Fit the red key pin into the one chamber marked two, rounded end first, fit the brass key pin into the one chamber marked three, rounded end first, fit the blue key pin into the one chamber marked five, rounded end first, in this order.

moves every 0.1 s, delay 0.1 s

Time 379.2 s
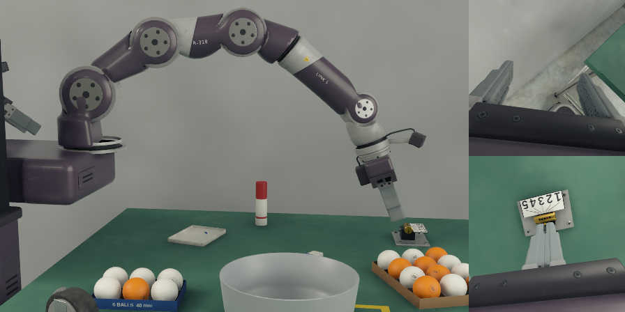C508 R578572554535593494484500401002e500479555 L371536637568561539553495415094e333438585

hold
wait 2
R501501500
R503503500
R504503500
R502502500
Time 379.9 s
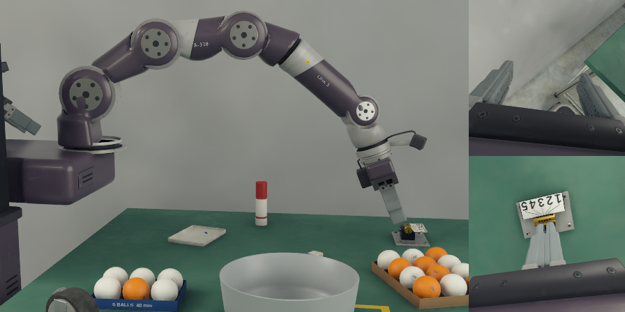C508 R579573554535593494484500401002e501482555 L371536637568561539553495415094e333438585

R501501500
hold
R499500500
hold
hold
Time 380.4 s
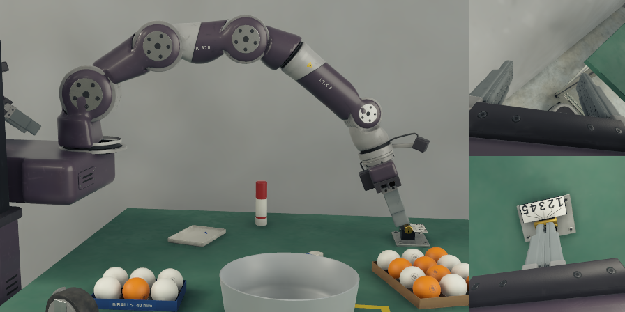C508 R580574554536593494484500401002e501482555 L371536637568561539553495415094e333438585

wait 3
R500499500
hold
hold
R499500499
hold
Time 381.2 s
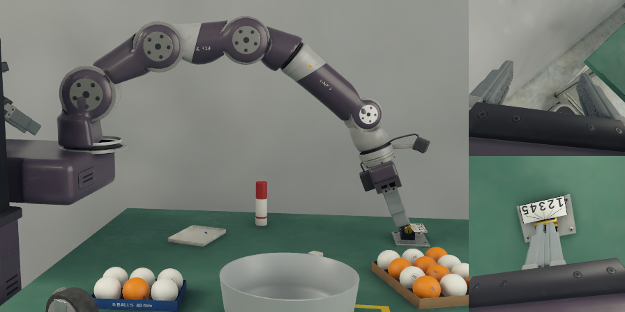C508 R580575554536593494484500401002e502483555 L371536637568561539553495415094e333438585

hold
R499499500
hold
R499500500
hold
R499499500
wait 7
R499499500
hold
hold
hold
hold
hold
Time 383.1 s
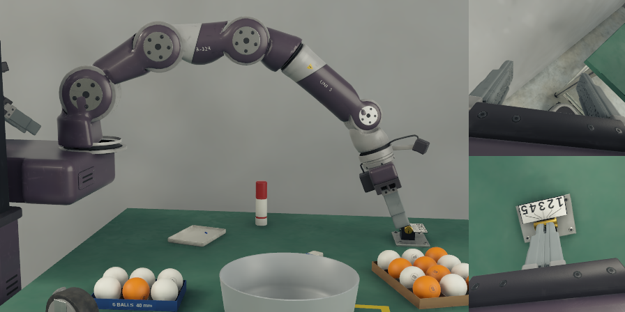C508 R580575554536593494484500401002e502483555 L371536637568561539553495415094e333438585

hold
R498500500
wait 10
R498499500
hold
hold
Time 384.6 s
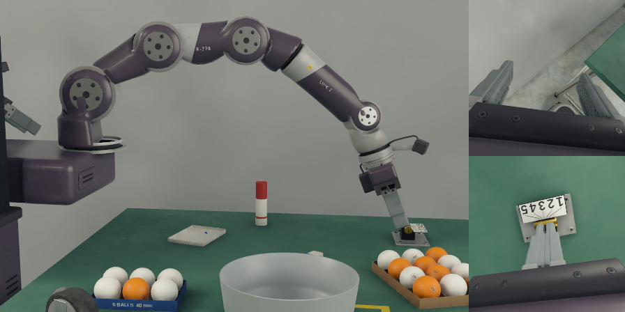C508 R580575554536593494484500401002e502483555 L371536637568561539553495415094e333438585

hold
hold
hold
hold
R497499501
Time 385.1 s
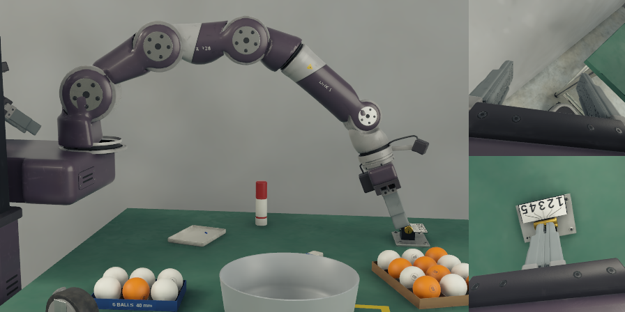C508 R580575554536593494484500401002e502483555 L371536637568561539553495415094e333438585

hold
R497499500500500501509
R499498500500500500497
hold
R499499500
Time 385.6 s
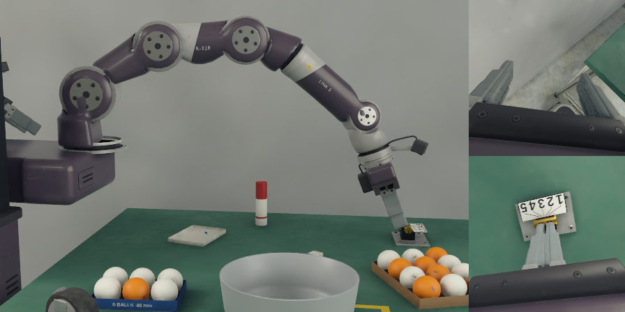C508 R580575554535593494484500401001e501483555 L371536637568561539553495415094e333438585

R499499500500500500509
hold
hold
hold
hold
R499498500501500500510
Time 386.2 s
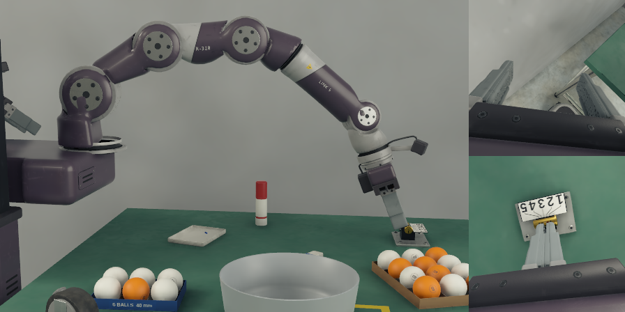C508 R580575554535593494484500401002e501483555 L371536637568561539553495415094e333438585

R499498500501500500506
hold
hold
R499499500
hold
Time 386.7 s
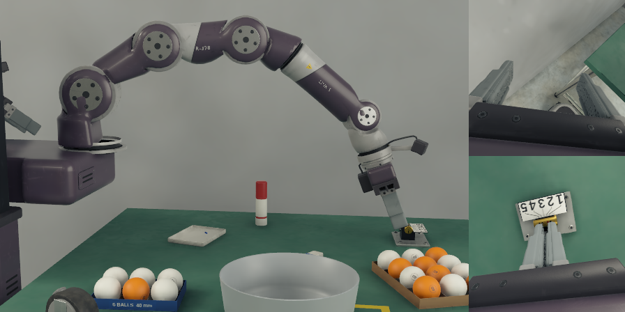C508 R579575554535593495484500401006e501483555 L371536637568561539553495415094e333438585

hold
hold
R495490500
R488480501
R472473503501502502500
R455473504503504505500
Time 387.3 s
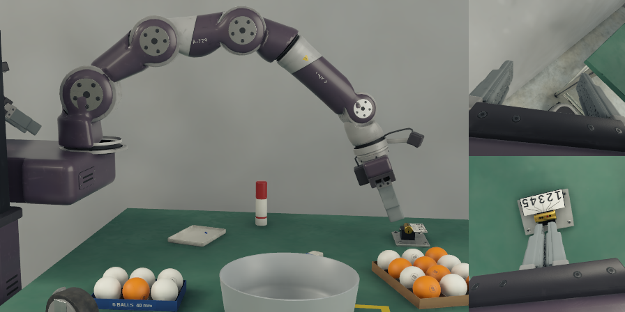C508 R574569554534594495482501402006e497474555 L371536637568562539553495415094e333438585

R444477506505506509500
R437482507507508512500
R434487507509510514500
R433491507511512516500
R431494507512513519500
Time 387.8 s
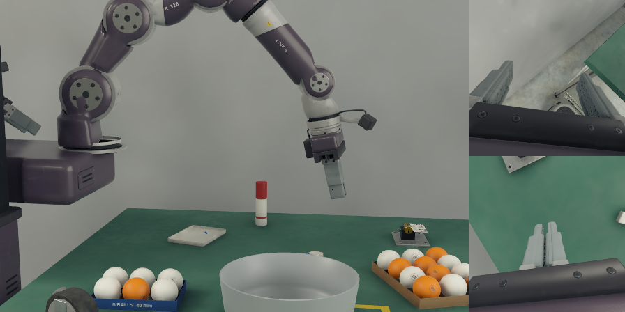C508 R542560558516599504466509406006e483455554 L371536637568562539553495415094e333438585

R430496508513514521500
R430498508514516522500
R430500508515517524500
R432504508516517525500
R434507507517517525500
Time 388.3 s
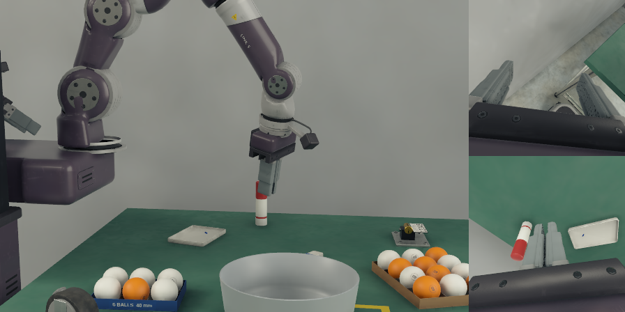C508 R506560562482594529437511424006e475450548 L371536637568561539553495415094e333438585

R440511506516517524500
R448514505514515521500
R461518504511512516500
R473519503508509512500
R484517502504505507500
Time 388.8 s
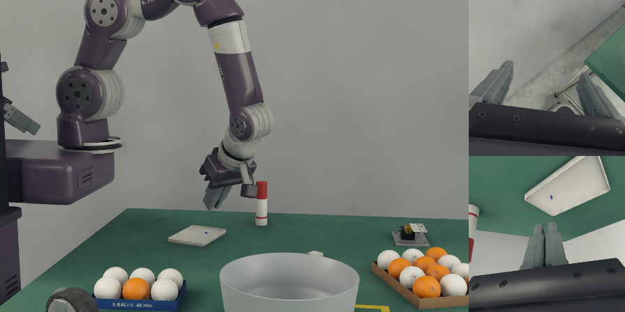C508 R482568564464575555417502444006e480460537 L371535637569561539553495415094e333438585

R492513501502502503500
R497507500
R498502500
R499499500499500500500
hold
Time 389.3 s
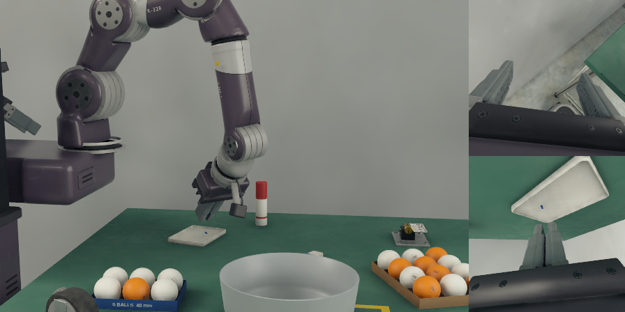C508 R480572564463573557416500445006e483463536 L371535637568561539553495415094e333438585

hold
hold
R500503500
R500507501
R500508501
R500507500e500509500 Le500500501
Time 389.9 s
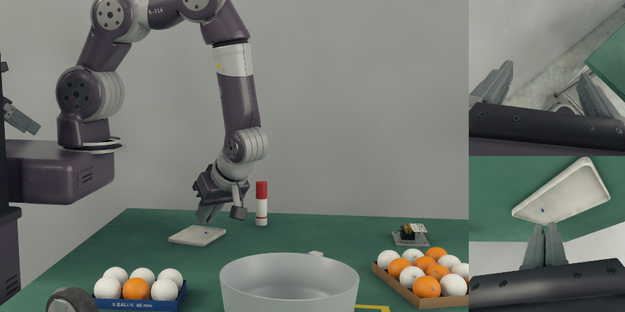C508 R480574564463573557416500445006e484465536 L371535637568561539553495415094e333438585

R500506500e499507500
R499505500e499506500 Le500500501
R499503501e500503500
R500502500e500502500
Re500501500
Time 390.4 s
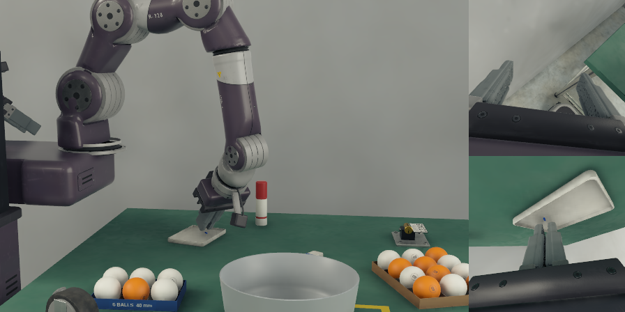C508 R480577564463573557416500445006e484468536 L371535637568561539553495415094e333438585

hold
hold
hold
R499501500
R498502500
hold
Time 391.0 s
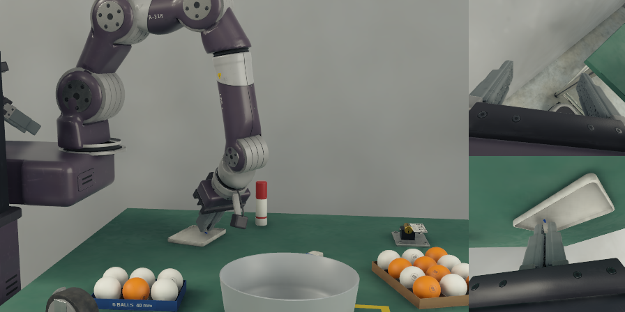C508 R480578564463573557416500445006e484469536 L371536637568561539553495415094e333438585

R499501500
hold
R500501501
R500501501
R499501500
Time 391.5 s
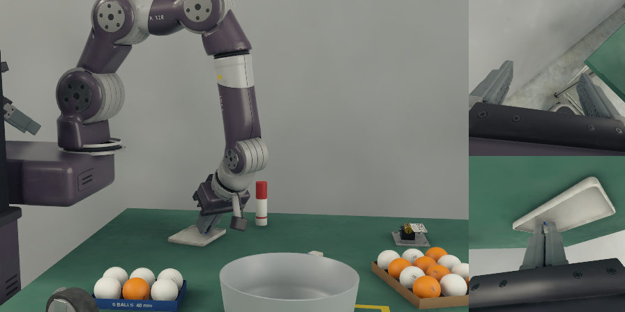C508 R480578564463573557416500445006e484469536 L371535637568561539553495415094e333438585

R499499500
hold
hold
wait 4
R499500500e498501500
Re498501500
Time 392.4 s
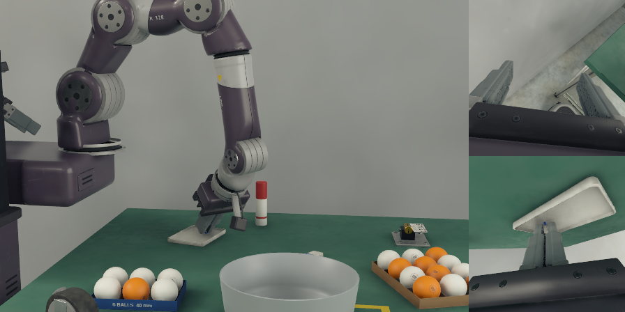C508 R480578564463573557416500445006e484469536 L371536637568561539553495415094e333438585

hold
hold
hold
R500499500
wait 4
R500500500
hold
hold
R499500500
hold
hold
R499500500500500500503
